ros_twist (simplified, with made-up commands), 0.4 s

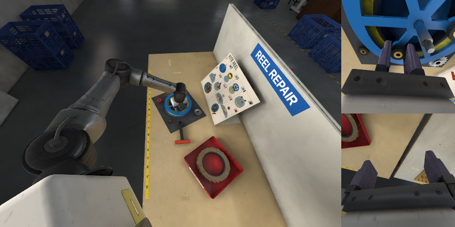R 400 -340 361, 0 0 -100, 0 -100 0, 94. L 504 361 69, 0 0 -100, 96 -29 0, 27. Head 52 60. Camera 200 53 741, 30 39 -87, 79 -61 0

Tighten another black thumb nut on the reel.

right_twist: {linear: {x: 0.000, y: 0.000, z: 0.000}, angular: {x: 0.00, y: 0.00, z: 0.00}}
right_gripper: {position: 0.094}
left_twist: {linear: {x: 0.000, y: 0.000, z: 0.000}, angular: {x: 0.00, y: 0.00, z: -2.20}}
left_gripper: {position: 0.000}
head: {pan: 0.00, tilt: 0.00}
